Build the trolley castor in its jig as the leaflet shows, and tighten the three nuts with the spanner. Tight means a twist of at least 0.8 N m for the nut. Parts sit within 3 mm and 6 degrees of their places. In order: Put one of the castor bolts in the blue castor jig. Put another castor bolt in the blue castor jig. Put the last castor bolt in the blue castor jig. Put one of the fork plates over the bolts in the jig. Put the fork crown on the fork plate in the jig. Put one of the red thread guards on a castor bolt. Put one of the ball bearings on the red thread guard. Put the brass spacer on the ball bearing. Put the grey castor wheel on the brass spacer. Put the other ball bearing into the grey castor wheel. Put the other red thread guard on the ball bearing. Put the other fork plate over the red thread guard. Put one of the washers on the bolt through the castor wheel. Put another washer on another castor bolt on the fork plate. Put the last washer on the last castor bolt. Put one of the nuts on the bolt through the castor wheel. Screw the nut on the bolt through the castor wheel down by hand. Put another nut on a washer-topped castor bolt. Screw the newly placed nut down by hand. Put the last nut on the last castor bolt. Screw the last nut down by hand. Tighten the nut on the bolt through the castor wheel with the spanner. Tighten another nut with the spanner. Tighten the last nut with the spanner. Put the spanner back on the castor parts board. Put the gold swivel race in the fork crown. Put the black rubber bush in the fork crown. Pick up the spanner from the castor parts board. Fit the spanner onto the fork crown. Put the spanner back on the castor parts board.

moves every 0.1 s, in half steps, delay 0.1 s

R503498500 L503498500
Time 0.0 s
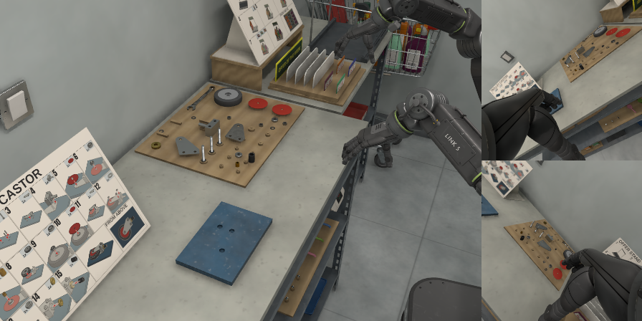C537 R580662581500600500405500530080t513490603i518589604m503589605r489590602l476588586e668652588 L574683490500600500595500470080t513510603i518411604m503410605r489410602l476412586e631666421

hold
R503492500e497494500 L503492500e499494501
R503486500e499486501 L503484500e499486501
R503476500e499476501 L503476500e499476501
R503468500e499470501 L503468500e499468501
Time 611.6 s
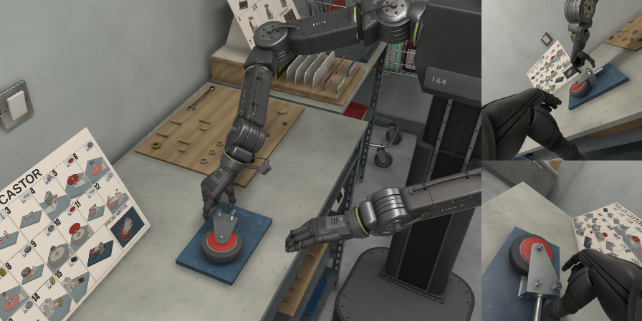C537 R486716482500600500421500439044t515502604i512581605m505536563r492534555l482533550e522644565 L537705441471596503595529490080t513510603i518411604m503410605r489410602l476412586e642645443

Ri501505499
hold
hold
R504498502t500505501i500495501
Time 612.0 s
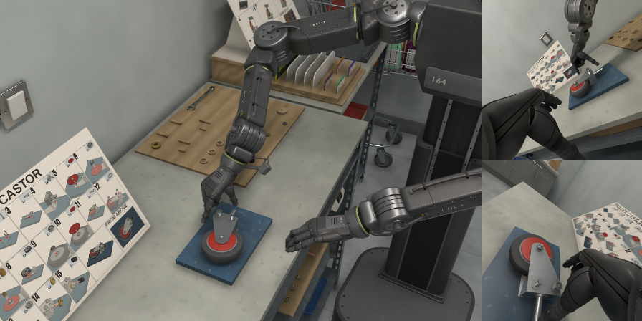C537 R486716482500600500421500439059t513490603i513586605m505536563r492534555l482533550e522644565 L537705441471596503595529490080t513510603i518411604m503410605r489410602l476412586e642645443

Rt500511501i500490500
Rt500513501i500490500
Rt500512500i500493499
Rt500512500i500492500
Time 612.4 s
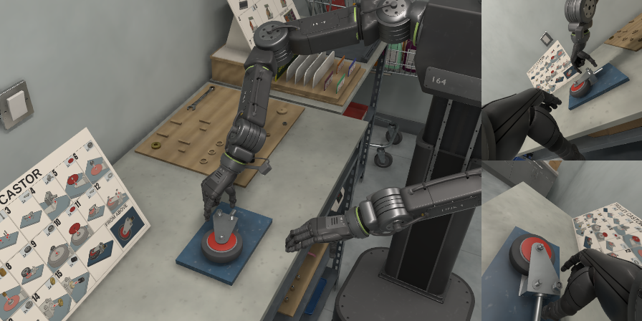C537 R486716482500600500421500439041t513502605i513575606m505536563r492534555l482533550e522644565 L537705441471596503595529490080t513510603i518411604m503410605r489410602l476412586e642645443

Rt500512500i500489500
Rt500511500i500489500
Rt500509500i500489500
Rt500508500i500494500
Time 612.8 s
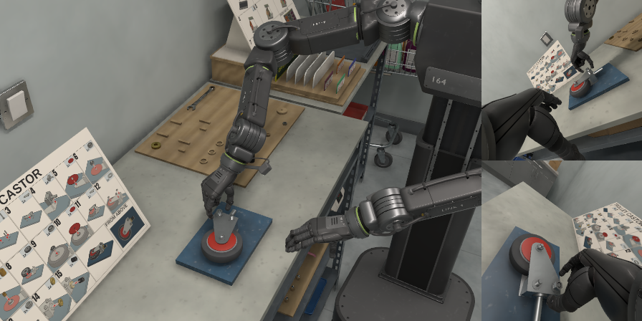C537 R486716482500600500421500439021t513516605i513563606m505536563r492534555l482533550e522644565 L537705441471596503595529490080t513510603i518411604m503410605r489410602l476412586e642645443

Rt500502500i500495500
Rt500504500
Rt500503499i500494499m500500499
Rt500510498i501489497m500500498r500500499l500500498
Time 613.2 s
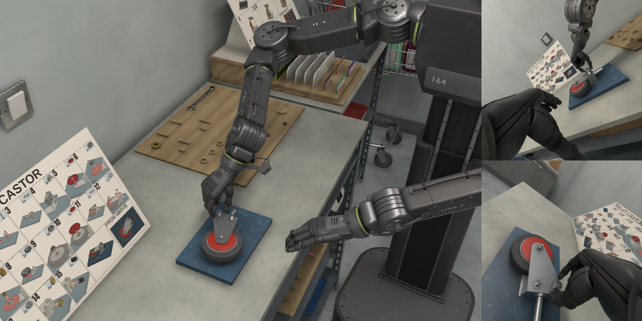C537 R486716482500600500421500439013t513521605i513556606m505536563r492534555l482533550e522644565 L537705441471596503595529490080t513510603i518411604m503410605r489410602l476412586e642645443

Rt500501500i499500500m499500500r500500501l500500499
Ri499504501m500500501l500500501
Rt500499500i500502500r500500501l500500501
Rt500506498i501492498m500500499r500500499l500500499
